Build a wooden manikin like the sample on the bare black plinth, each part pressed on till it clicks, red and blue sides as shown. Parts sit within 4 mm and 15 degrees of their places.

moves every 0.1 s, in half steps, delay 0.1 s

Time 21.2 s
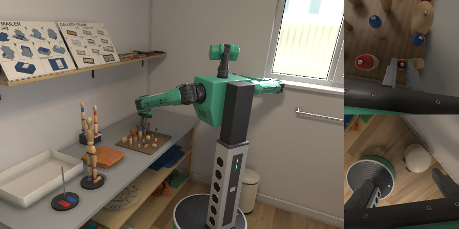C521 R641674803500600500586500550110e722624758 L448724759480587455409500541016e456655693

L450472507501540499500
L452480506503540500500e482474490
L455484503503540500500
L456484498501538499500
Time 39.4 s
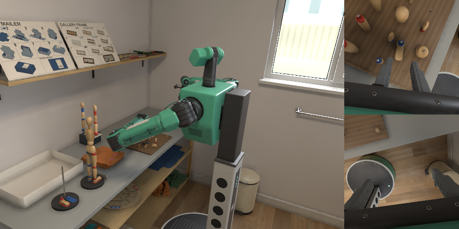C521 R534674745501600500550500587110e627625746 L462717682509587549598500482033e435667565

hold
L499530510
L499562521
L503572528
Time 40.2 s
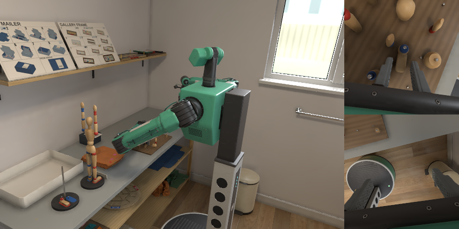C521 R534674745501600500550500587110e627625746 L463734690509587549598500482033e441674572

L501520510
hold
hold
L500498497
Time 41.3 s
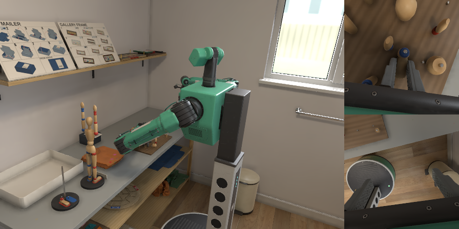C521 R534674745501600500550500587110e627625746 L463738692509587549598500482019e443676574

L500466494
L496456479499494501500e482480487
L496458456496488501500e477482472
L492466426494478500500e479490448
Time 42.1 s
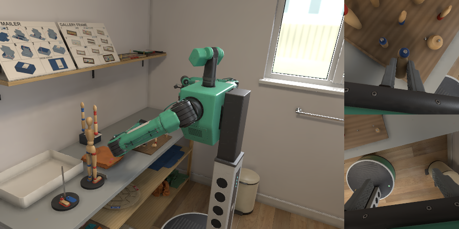C521 R534674744501600500550500587110e627625746 L460727675499589546600501500019e437673558

L482502383489466497500e497496412
L482504383489468497500e500492412
L482506383489468497500e505492411
L481506381492468497500e509488407
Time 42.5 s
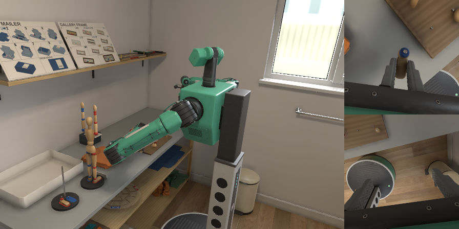C521 R534674745501600500550500587110e627625746 L457727651491592538597500525019e437673539

L481504384492470497500e510482405
L479504383492472497500e514476404
L478502384493474496500e517468404
L475500384493476496500e520460401
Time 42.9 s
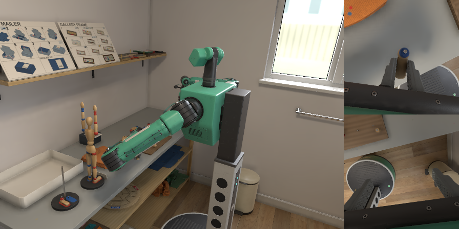C521 R534674744501600500550500587110e627625746 L452728624484595528587500549019e439669519

L473498385494478497500e523452401
L471494388497482497500
L466488390497486497500
L462484391499490499500
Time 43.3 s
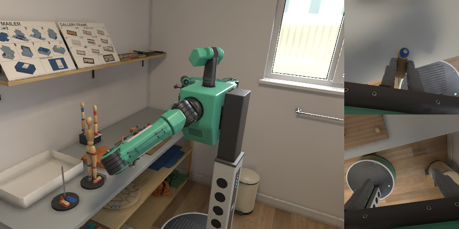C521 R534674744501600500550500587110e627625746 L448728603483596522579500561019e444659497

L458480395500494500500
L452478398
L449476404501500501500
L441472406504500504500
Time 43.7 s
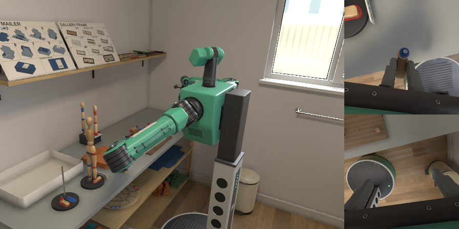C521 R534674744501600500550500587110e627625746 L438724578482596521575500566019e453643478

L434472411506502506500
L427474418507502507500
L421478423507500507500
L414484428508494509500
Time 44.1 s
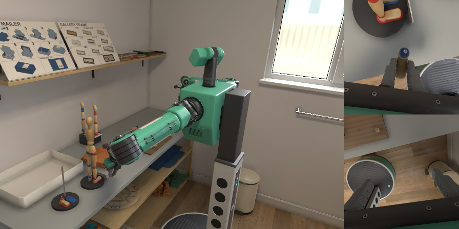C521 R534674744501600500550500587110e626625746 L426719561480595524576500565019e462626467

L410490429510488510500
L408500433508482511500
L405508436508478511500
L404520440508474511500
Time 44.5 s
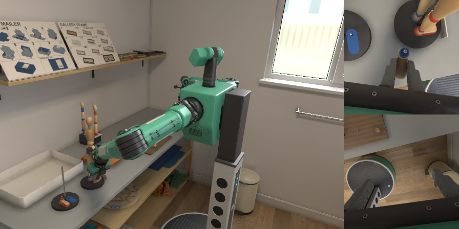C521 R534674744501600500550500587110e626625746 L405716544471591529571500571019e467619463

L405528442508470511500
L420538453507472510500
L434546462506476509500
L456548476503482506500
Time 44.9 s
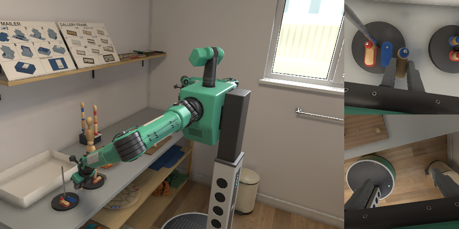C521 R534674744501600500550500587110e626625746 L385722532459587527555500583019e465623465

L476544487500488503500
L494526497
hold
L503498500
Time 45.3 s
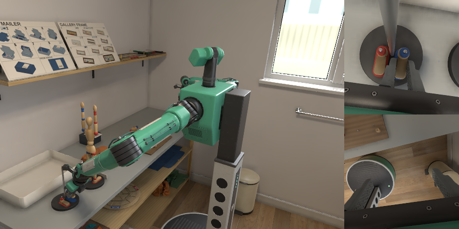C521 R534674744501600500550500587110e626625746 L379731529455586525548500588019e462629468

hold
L501500499
L501506499
L501510496501498501500
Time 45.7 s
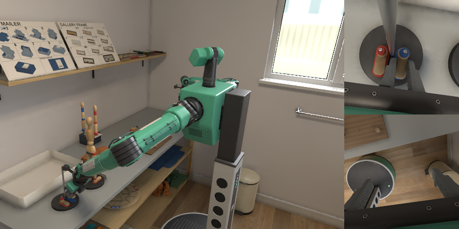C521 R534674744501600500550500587110e626625746 L379731529454586524548500588019e462629468

L501510496
L501508499500500500500
L501508501
L501508501
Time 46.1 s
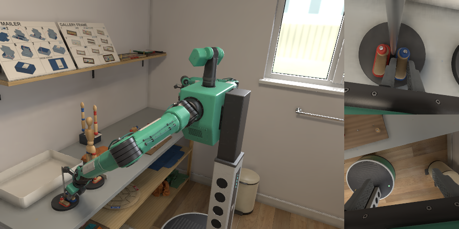C521 R534674744501600500550500587110e626625746 L379733528454585524547500588019e461630468

L503512500
L501518501
L499522501e490512510
L496520501e490512510
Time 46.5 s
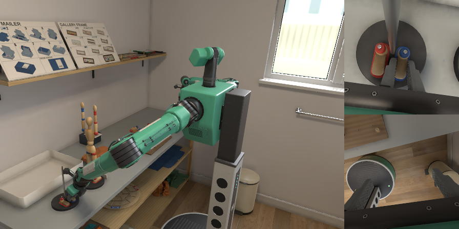C521 R534674744501600500550500587110e626625746 L379736529454585524547500588020e461632469

L497520500e491514508
Le493512507
L501508499
L503496497
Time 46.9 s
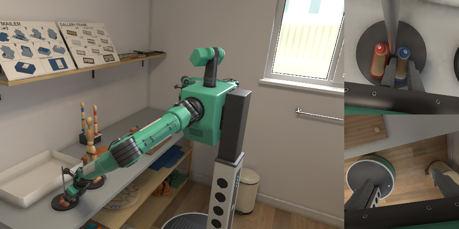C521 R534674745500600500550500587110e626626746 L379736529454585524547500588019e460632469

L503494497
hold
L503494500
hold
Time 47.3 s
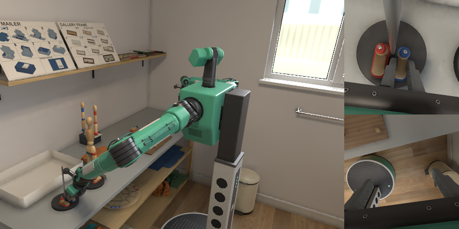C521 R534674744501600500550500587110e626625746 L379735528454585524547500588019e460631469

hold
L501496499
L501494499
hold
hold
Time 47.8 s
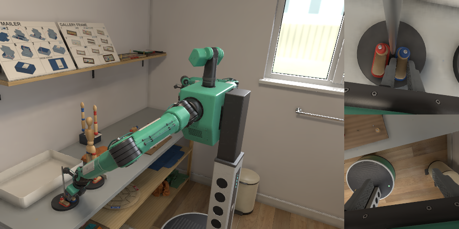C521 R534674744501600500550500587110e626625746 L379735528454585524547500588019e460631469

hold
L501492499
L500488500
L500484500
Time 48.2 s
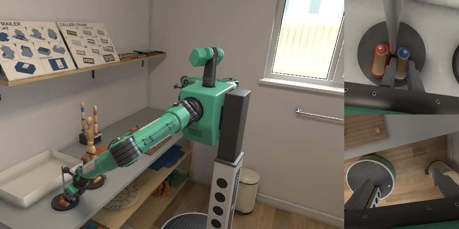C521 R534674744501600500550500587110e626625746 L379734528454585525547500588019e461630469

L503486500
L503490500
hold
hold
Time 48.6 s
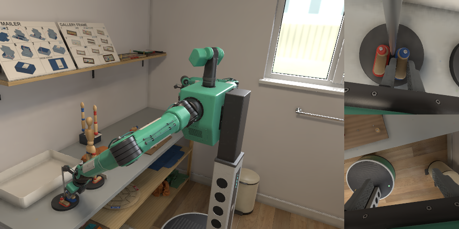C521 R534674744501600500550500587110e626625746 L379732529454585524547500588019e461629468

L501498499
hold
L501502499
L501508499
L503510500
L503508500
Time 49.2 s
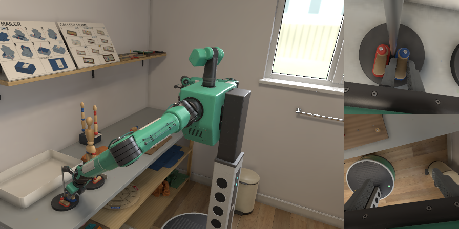C521 R534674744501600500550500587110e626625746 L379733528454585524547500588019e461630468

L503508500
L500508500
L500512500
L500514500
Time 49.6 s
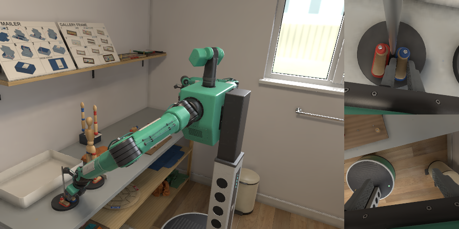C521 R534674744501600500550500587110e626625746 L379735528454585525547500588019e460631469

L499518501
L497526503
L496528501
L499526501
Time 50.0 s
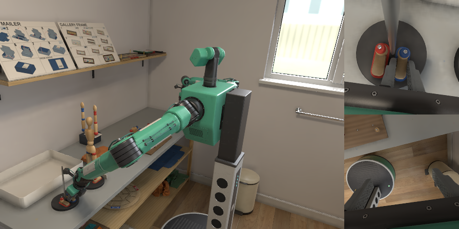C521 R535674744500600500550500587110e626625746 L379736528453585524547501588019e460632469

L501512499
L504498499
L504496499
L504496499
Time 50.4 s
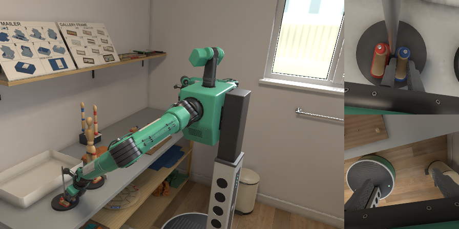C521 R534674744501600500550500587110e626626746 L379736529454585524547500588019e460632469

hold
hold
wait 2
L503498500
hold
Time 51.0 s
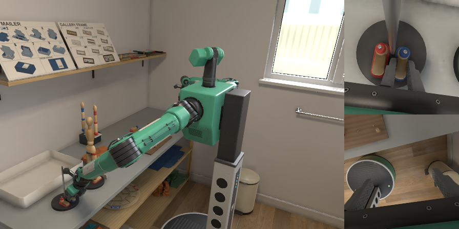C521 R534674744501600500550500587110e626625746 L379735528454585524547500588019e460631469

L506498500
hold
hold
L506496500
L506494500
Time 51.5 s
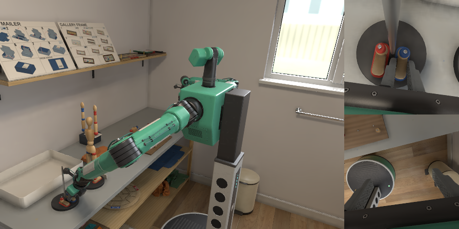C521 R534674744501600500550500587110e626625746 L379735528454585524547500588019e460631469

hold
hold
L503496500
hold
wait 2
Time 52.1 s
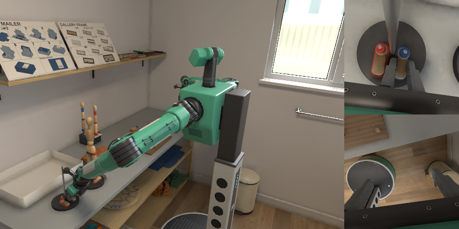C521 R534674744501600500550500587110e627625746 L379735528454585524547500588019e461631469

hold
L503492500
L503488500
L503484500
L500484500
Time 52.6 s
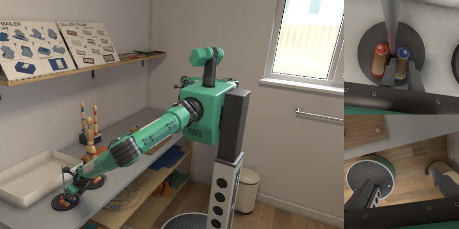C521 R534674744501600500550500587110e626625746 L379734529454586524547500588019e461630468

hold
hold
hold
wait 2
L501496501
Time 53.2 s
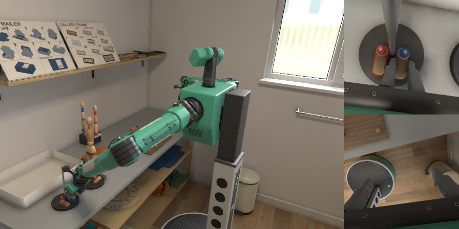C521 R534674744501600500550500587110e626625746 L379732529454585524547500588019e461630468

hold
hold
L501498499
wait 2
L501502499
L501506499
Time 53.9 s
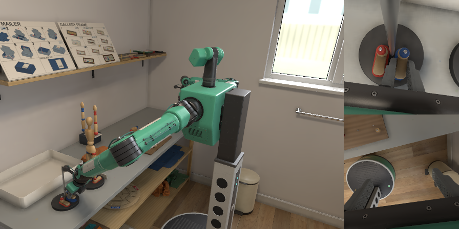C521 R534674744501600500550500587110e626625746 L379732529454585524547500588019e461629468

L503508500
L503506500
L503508500
L503510500
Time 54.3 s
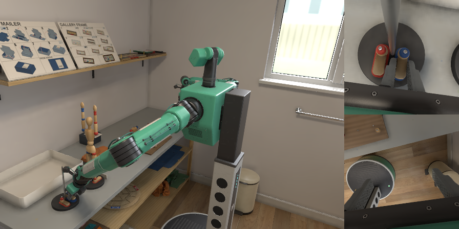C521 R534674744501600500550500587110e626625746 L379734529454585524547500588019e461630468

L501512501
L501514501
L499520501
L497530503
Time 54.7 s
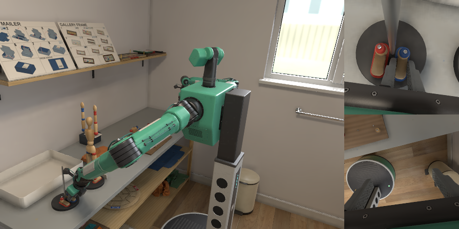C521 R534674744501600500550500587110e626625746 L379736529454585524547500588019e460632469

L496532504
L497530503
L500514500
L504500499
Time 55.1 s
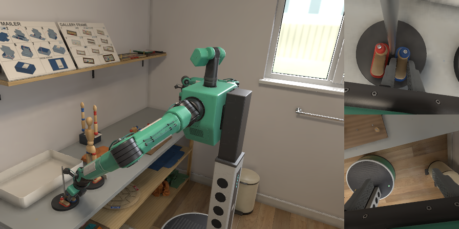C521 R535674745500600500550500587110e626626746 L379736529453585524547501588019e460632469

L504496499
hold
hold
L503496500
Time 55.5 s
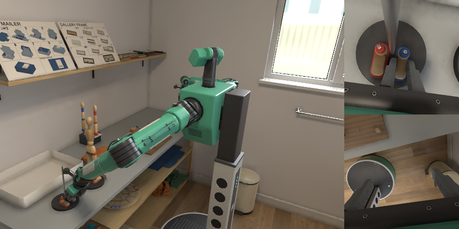C521 R534674744501600500550500587110e626625746 L379736529454585524547500588019e460631469

hold
hold
L503494500500502500500
L503492500
hold
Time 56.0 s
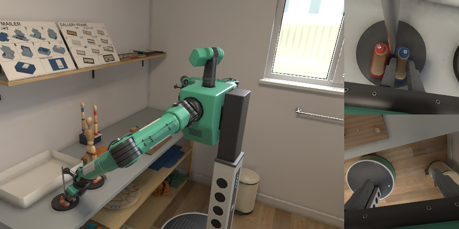C521 R534674744501600500550500587110e626625746 L379735529454585525548500588019e461631469

hold
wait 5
L503494500
L503490500
L503484500
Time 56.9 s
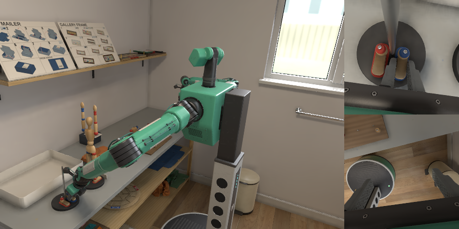C521 R534674744501600500550500587110e626625746 L379735529454585525548500588019e461631469

L501484501
L500488500
hold
L501498499
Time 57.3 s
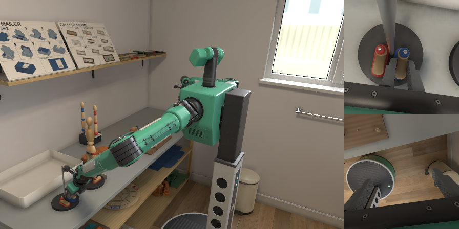C521 R534674744501600500550500587110e626625746 L379732529454586525548500588019e461630468

hold
hold
L501502499
L501506499
L501508499
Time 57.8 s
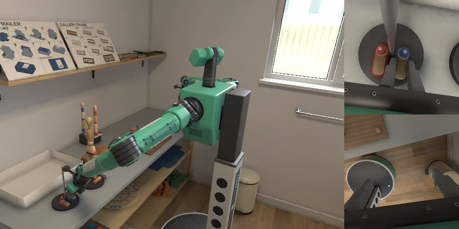C521 R534674744501600500550500587110e626625746 L379732529454586525548500588019e461630468

L501508499
L503508500
L503508500
L501510501
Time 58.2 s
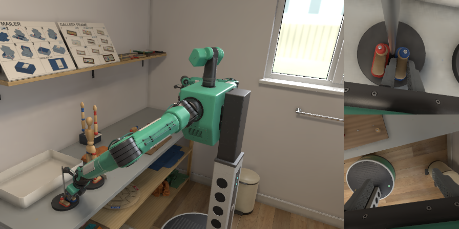C521 R534674744501600500550500587110e626625746 L379735529454585525548500588019e461631468

L500514503
L497524503
L496534504
L496538504
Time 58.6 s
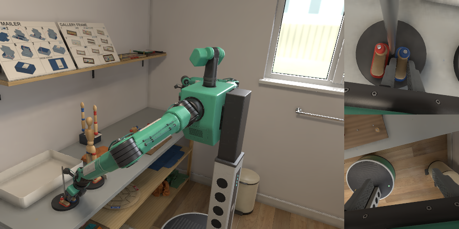C521 R535674744500600500550500587110e626625746 L379736529454585525548500588019e460632469

L497534503
L500518500
L504500499
L504496499
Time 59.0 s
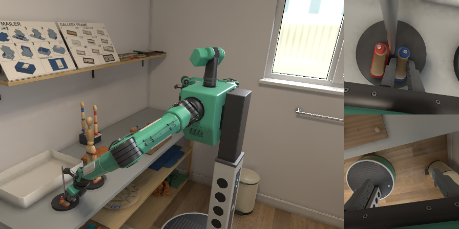C521 R535674744500600500550500587110e626626746 L379736529454585525548501588019e460632469

hold
hold
hold
L503494500
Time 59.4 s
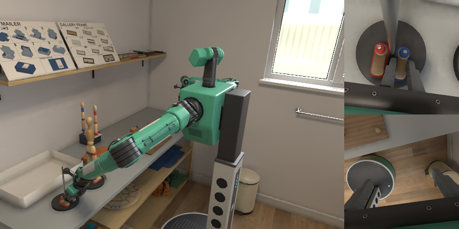C521 R534674744501600500550500587110e626625746 L379735529454585525548500588019e460631469

L503494500
L503494500
hold
hold
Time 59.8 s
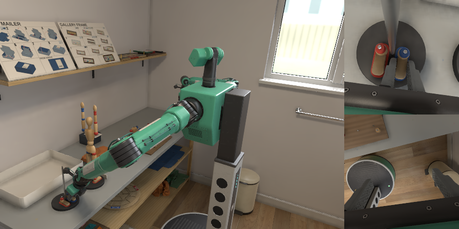C521 R534674744501600500550500587110e626625746 L379735529454586525548500588019e461631469

hold
L503494500
L501488501
L501484501
L503484500
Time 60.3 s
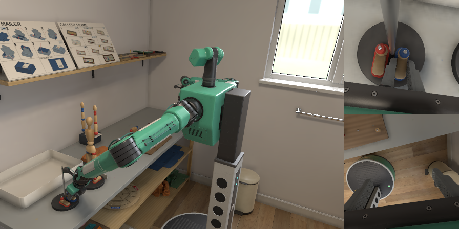C521 R534674744501600500550500587110e626625746 L379734529454586525548500588019e461631468

L501490499
hold
hold
L501498499
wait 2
